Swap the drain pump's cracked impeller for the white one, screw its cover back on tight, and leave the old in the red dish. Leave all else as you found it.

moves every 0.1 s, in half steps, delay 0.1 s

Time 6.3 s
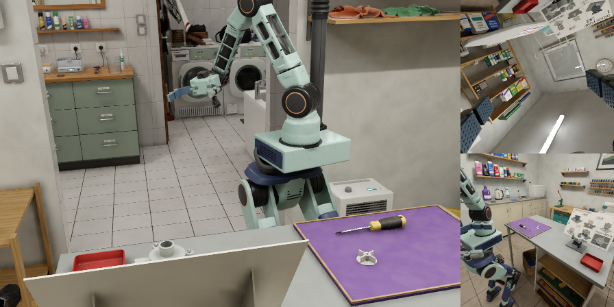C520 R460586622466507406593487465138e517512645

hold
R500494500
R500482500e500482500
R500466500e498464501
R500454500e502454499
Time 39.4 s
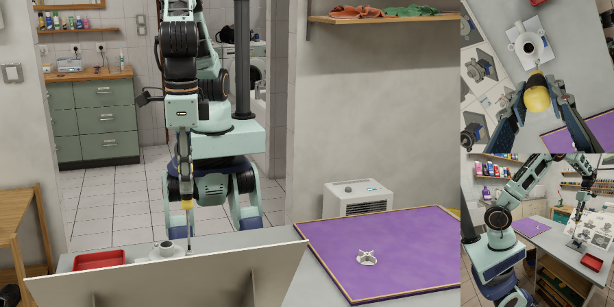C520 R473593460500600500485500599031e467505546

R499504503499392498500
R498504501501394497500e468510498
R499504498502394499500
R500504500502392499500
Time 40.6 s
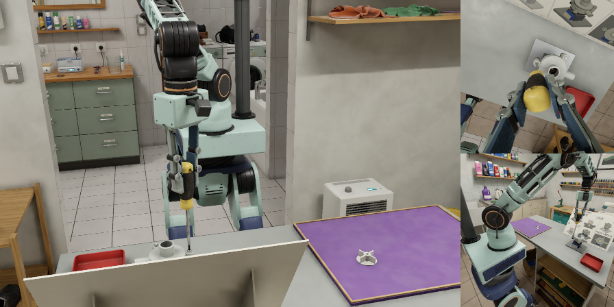C520 R472593461499600500443499418031e453510545

R499504498501392497500
R499504498501394497500
R502504499501394497500
R502504499501392497500e472524494
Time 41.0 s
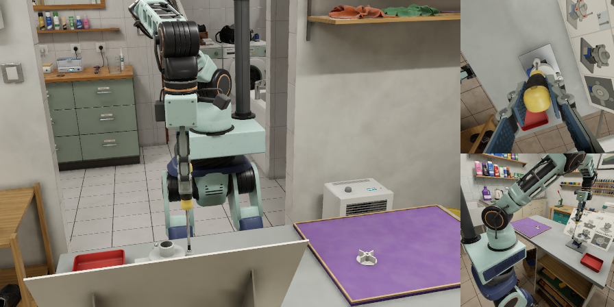C520 R472593460499600500520500402031e448514544

R502504499501400497500
R500504500501436497500
hold
hold
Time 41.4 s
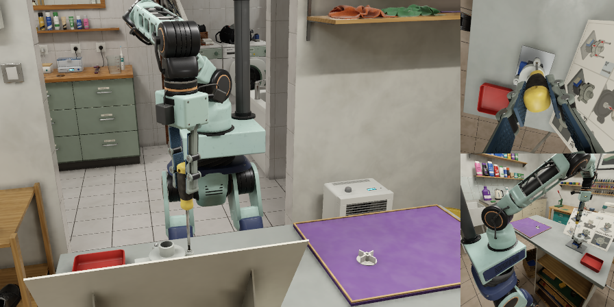C520 R472593460499600500570501428031e444518543

hold
R502496499499508498500
R500490500499522498500
R500490500499554498500
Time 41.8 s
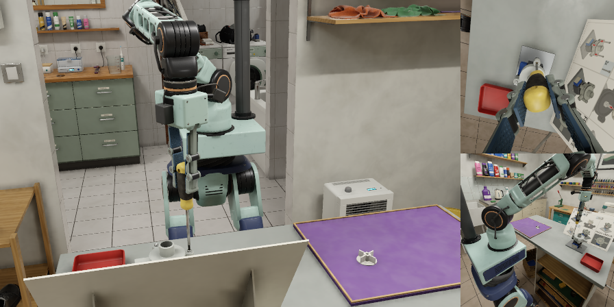C520 R472592460499600500566500425031e444517543

R499496503500586500500
R501498502500602500500e517486503
R500500500500604500500
R498500501500604500500
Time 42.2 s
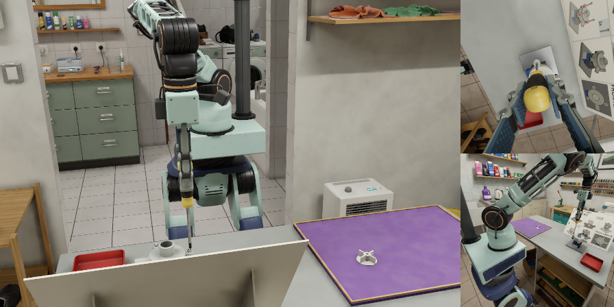C520 R472592460500600500508500400031e447514545

R501498502502602499500
R501498502500602500500
R500500500500602500500
R501500502500602500500e517490503
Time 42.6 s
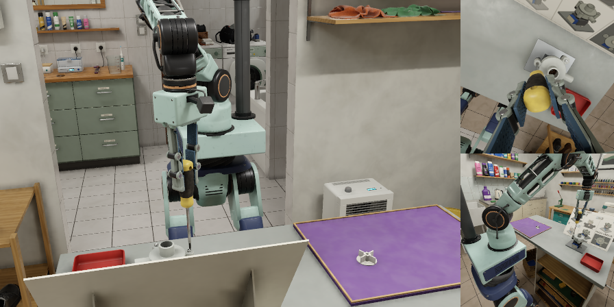C520 R472592461500600500435500424031e452511545

R501500502500602500500
R501500502500604500500
R501498502500604500500
R502500499500602500500
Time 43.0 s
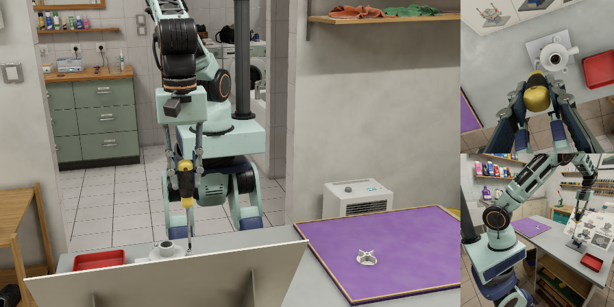C520 R472592461500600500400500492031e457508546

R502500499500602500500e518494500
R502500499500602500500
R500500500500602500500
R502498499500602500500
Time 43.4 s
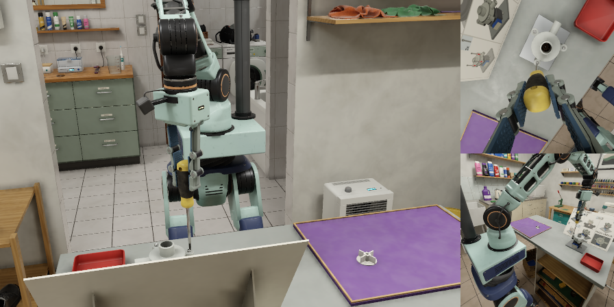C520 R473592461500600500423500564031e462507546

R502498499500604500500
R500500500500604500500e518496500
R500500500501602502500
R499500498501604502500
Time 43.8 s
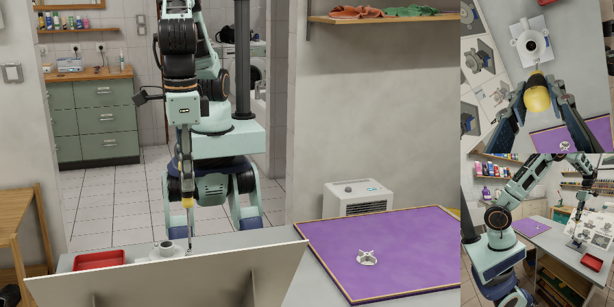C520 R473592461501600500491500600031e466505547

R499500498498602501500
R499500498498602501500
R500500500500596500500e513498500
R500504500500560500500
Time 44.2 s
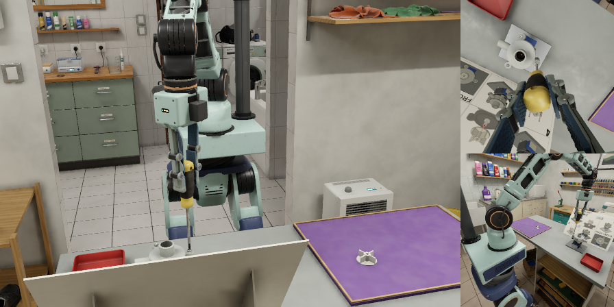C520 R473592460500600500563500577031e471505547

R498510501500514500500
R500508500500458500500
R503504501500416500500
R501504502502398499500
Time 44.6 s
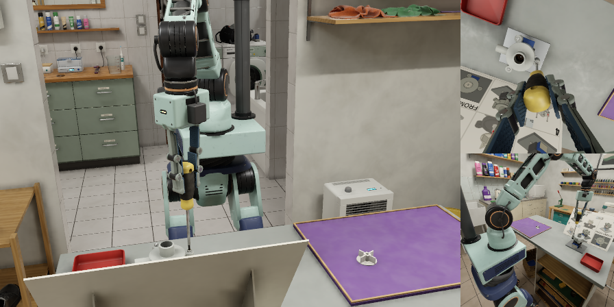C520 R473593460500600499560501580031e472505546

R501504502502392499500
R501504502502392499500e470506499
R498504501501394497500
R498504501501392497500
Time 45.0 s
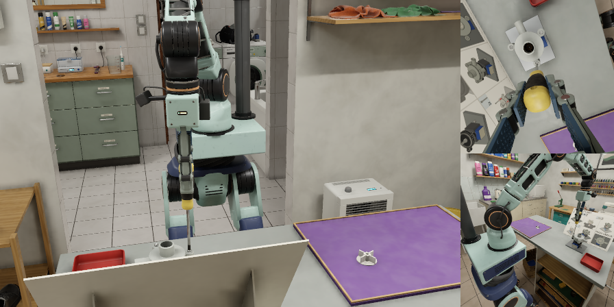C520 R473593461499600500485500599031e467505546

R500504500501392497500
R501504502500392500500
R500504500501394497500
R498504501501394497500e470512498
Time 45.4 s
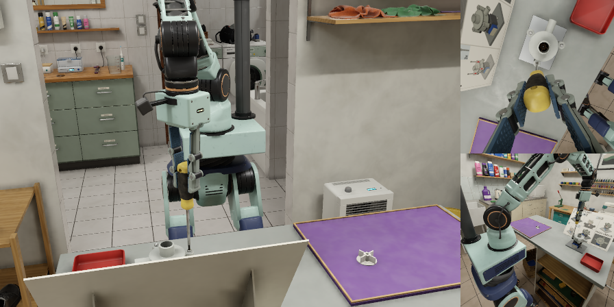C520 R473593461499600500419499558031e463506546

R500504500501392497500
R500504500501394497500
R500504500501394497500
R500504500501392497500e470512498
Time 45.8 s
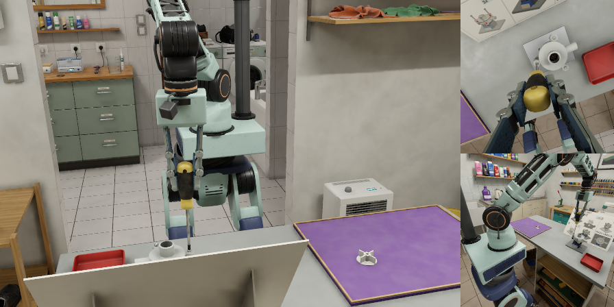C520 R472593461499600500401499483031e458509546

R500504500501392497500
R501504497501392497500
R501504497501392497500
R502504499501392497500e470518495
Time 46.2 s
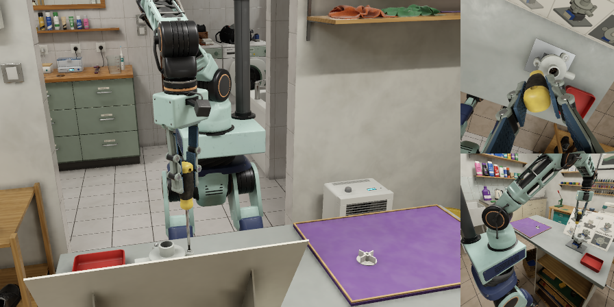C520 R472593461499600500444500417031e453511545

R502504499501394497500
R500504500501392497500
R502504499501394497500e471522497
R502504499501392497500
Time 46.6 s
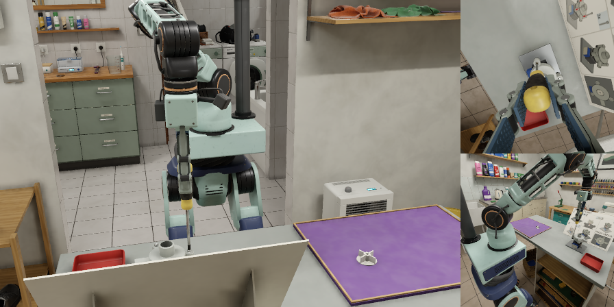C520 R472593460499600500520500402031e448514544

R502502499501400497500
R500502500501438497500
hold
R500504500499496498500
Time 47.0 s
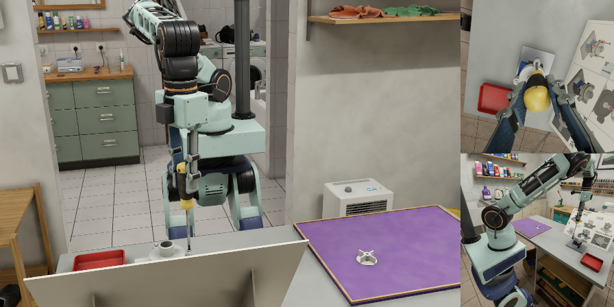C520 R472593460499600500570501428031e444518543

hold
hold
R502496499502508499500
R502490499502524499500
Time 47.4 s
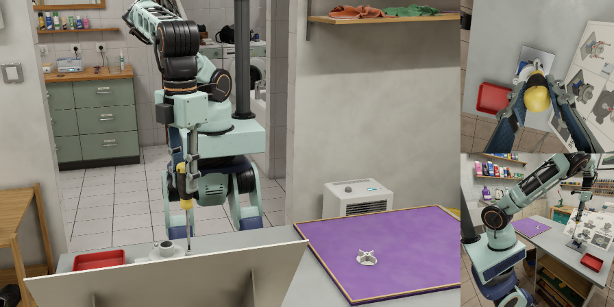C520 R472593460499600500569500428031e444518543

R501490502499556498500e507490505
R499496503499588498500e511486508
R496498502500600500500
R500498500501602502500
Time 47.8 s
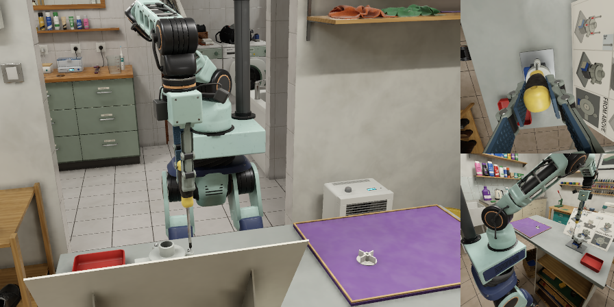C520 R472592461500600500526500404031e446516544

R501500502501602502500e520486503
R500500500500604500500
R500500500500602500500
R501498502500604500500
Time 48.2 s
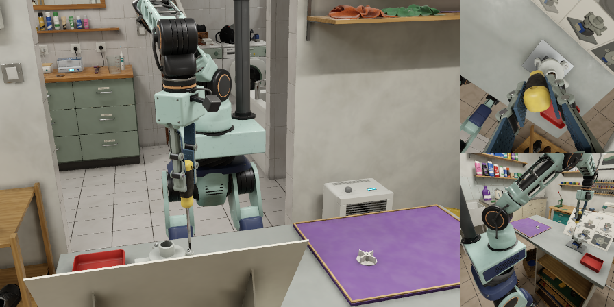C520 R472592461500600500451500413031e450512545

R501498502500602500500
R500498500500602500500e518488504
R503500501500604500500
R501500502500604500500
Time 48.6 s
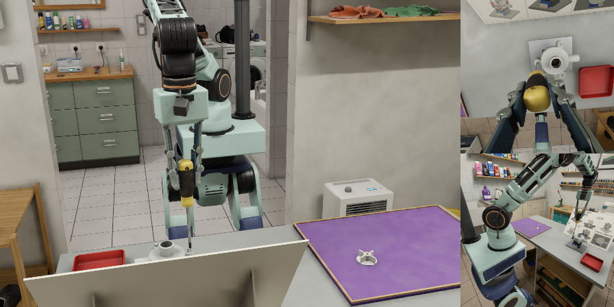C520 R472591461500600500404500472031e455509546

R503500501500602500500
R502500499500604500500e519494502
R500500500501602502500
R500500500501602502500
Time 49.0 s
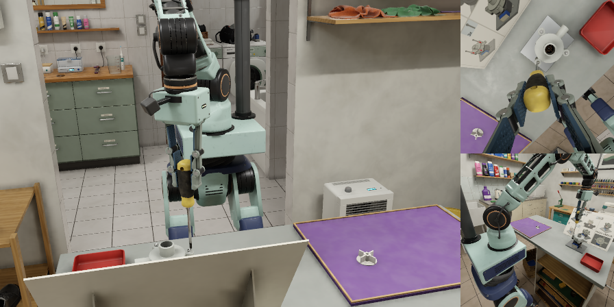C520 R473591461500600500412500548031e460507546

R502498499500604500500
R501498497498602501500
R499500498498602501500e516496501
R500500500500604500500
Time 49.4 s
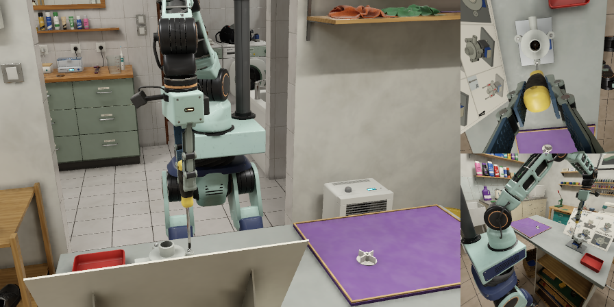C520 R473591460500600500472500596031e466505547

R500500500500602500500
R499500498500602500500
R500500500500604500500
R499500498500596500500
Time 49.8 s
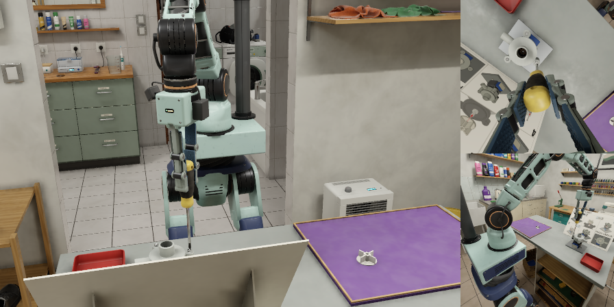C520 R473592460500600500548500588031e470505546

R500504500500560500500
R500510500501514502500
R500510500500458500500e486502498
R501504502500416500500e475502499
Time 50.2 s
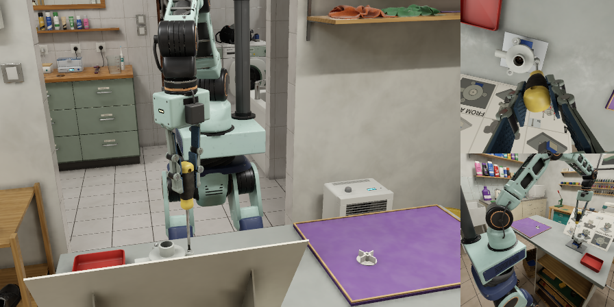C520 R473592460500600500572501569031e473505546

R501504502501398497500
R500504500502394499500
R501504502502392499500
R501504502501392497500
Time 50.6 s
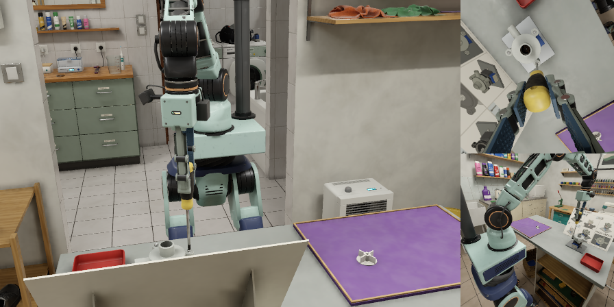C520 R473592460499600500505500600031e468505546

R499504503501392497500
R500504500501394497500e470508499
R500504500502394499500
R500504500501392497500
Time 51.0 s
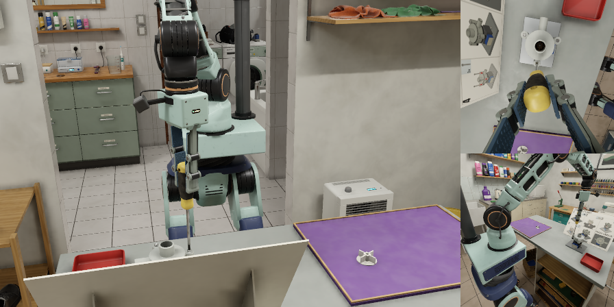C520 R473592461499600500432499573031e464506546

R498504501499394498500
R500504500499394498500e470510499
R500504500502394499500
R499504498501392497500
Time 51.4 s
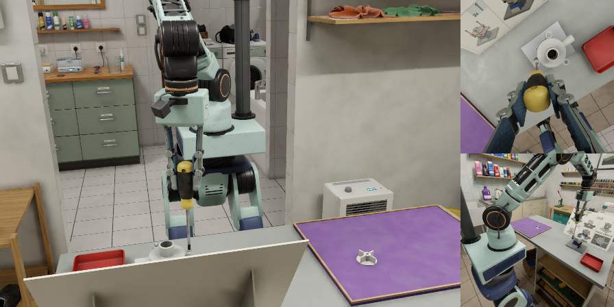C520 R472592461499600500400499502031e459508546

R499504498501394497500
R500502500501394497500e470516495
R502502499501394497500
R500502500501394497500
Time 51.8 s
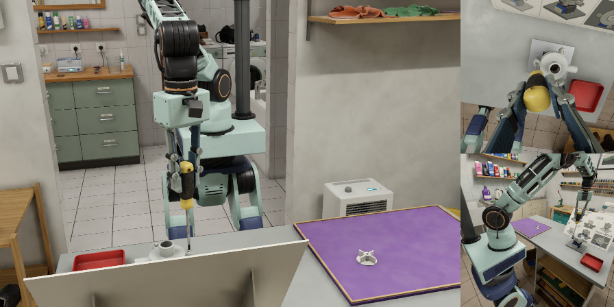C520 R472592461499600500428499430031e454510545

R500502500501392497500
R502502499501394497500e472520494
R502502499501396497500
R502502499501394497500
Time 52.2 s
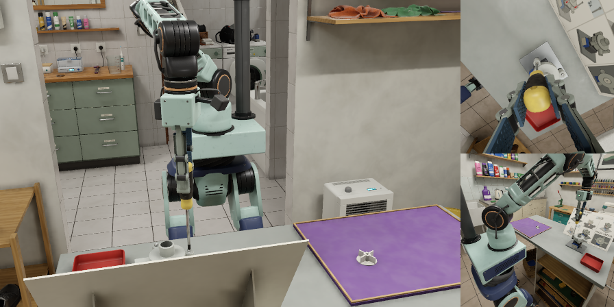C520 R472593460499600500501500400031e449514544

R502502499501396497500
R502502499501402497500e474524493
R502502499501440497500
R500502500501480497500
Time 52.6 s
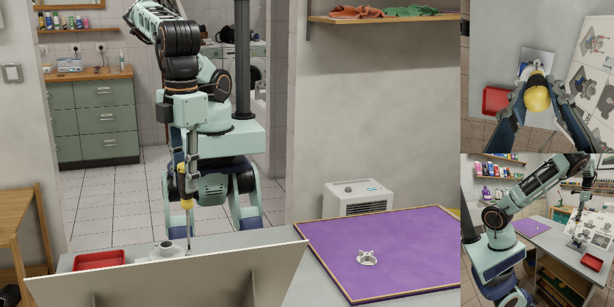C520 R472593460499600500568501426031e444517543

hold
hold
R502496499499510498500
R500490500499524498500
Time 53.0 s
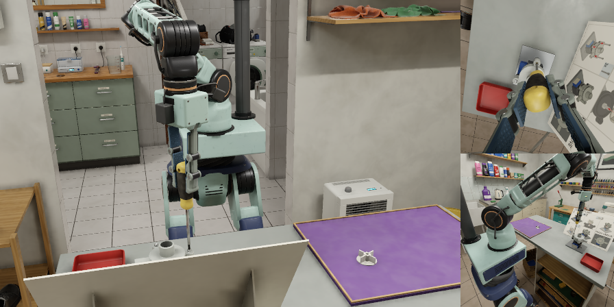C520 R472593460499600500569500428031e443518543

R500490500499556498500
R498496501500588500500
R501500502502600499500
R501498502500602500500e517486503
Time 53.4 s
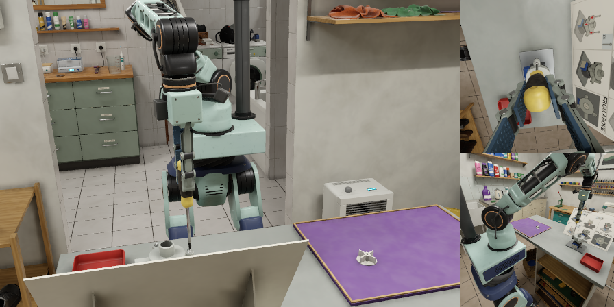C520 R472591460500600500527500404031e446515544

R498498501501602502500
R498500501500604500500
R500500500500602500500
R501498502500602500500
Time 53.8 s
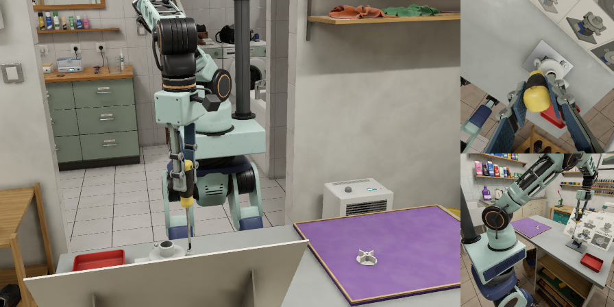C520 R472591460500600500451500413031e450512545

R501498502500602500500
R501500502500604500500e517490503
R503500501500604500500
R500500500500602500500
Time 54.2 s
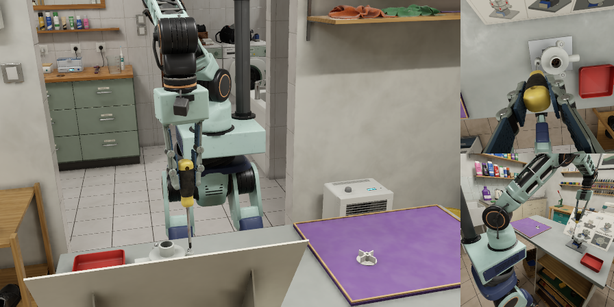C520 R472591461500600500404500473031e455509546

R503498501500602500500
R502500499500604500500
R500500500500604500500e518494500
R500500500500602500500
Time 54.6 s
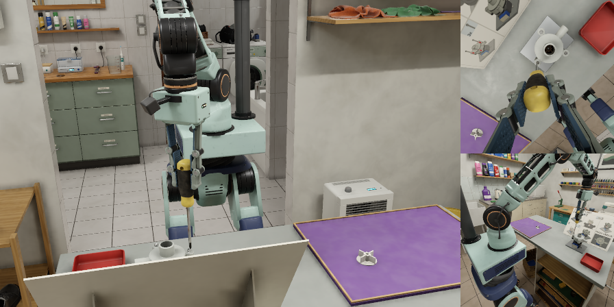C520 R473591461500600500413500549031e461507546

R500500500500602500500
R502498499500604500500
R501498497500604500500
R499500498501602502500e518496500
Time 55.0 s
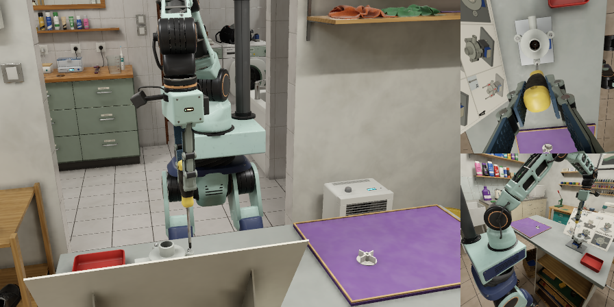C520 R473591461501600500472500596031e465506547

R499500498501602502500
R500500500500604500500
R502500499498602501500
R500500500498596501500
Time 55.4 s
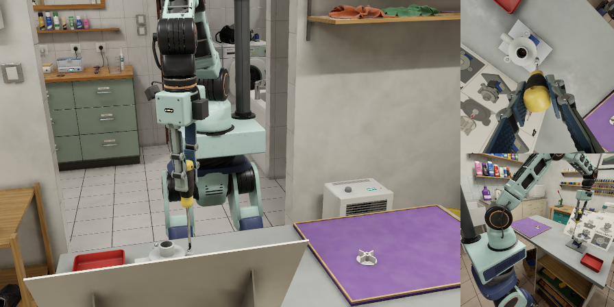C520 R473591460501600500548500588031e469505546

R500504500500560500500
R498510501500512500500
R500510500500458500500e485506497
R503504501502416499500e476506497
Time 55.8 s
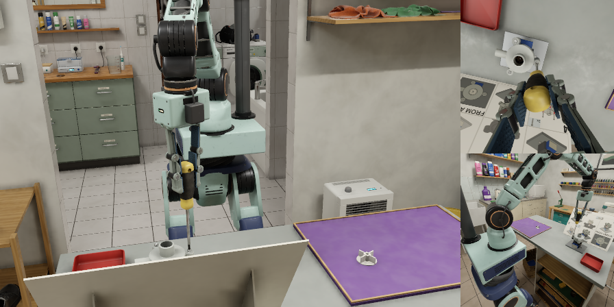C520 R472592460500600499571501570031e472504547

R500504500502398499500
R499504503502394499500
R499504503501394497500
R498504501501394497500
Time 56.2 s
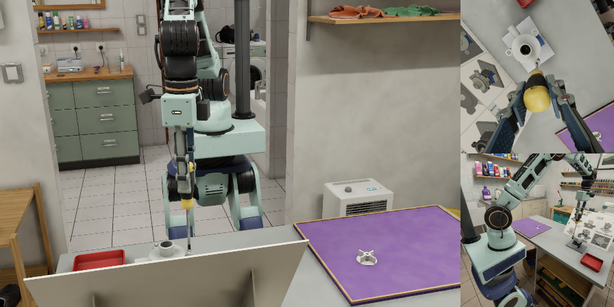C520 R473592461499600500504500600031e468505546

R500504500502394499500e472510498
R501504502500392500500
R500504500499392498500
R498504501501392497500
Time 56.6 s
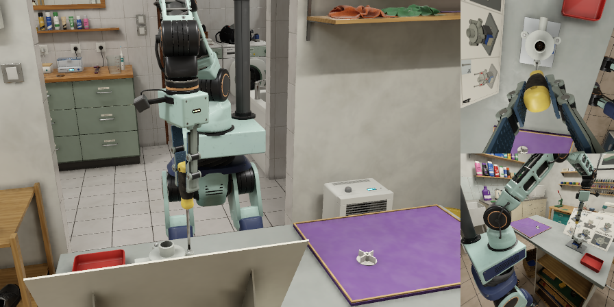C520 R473592461499600500432500573031e463506546

R499504498502394499500
R500502500502394499500e470512498
R500502500501394497500
R498502501501394497500
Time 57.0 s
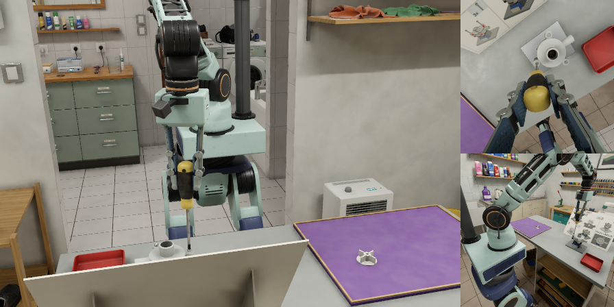C520 R472592461499600500400499503031e459508546

R500502500501392497500
R499502498501394497500
R499502498501396497500e470518495
R500502500501396497500
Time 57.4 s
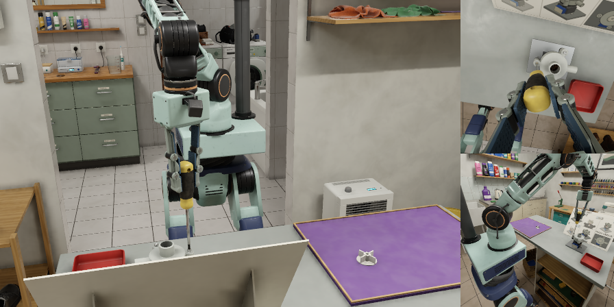C520 R472592461499600500429499430031e454510545

R502502499499394498500
R502502499501396497500
R501502497502394499500e473524491
R502502499501394497500
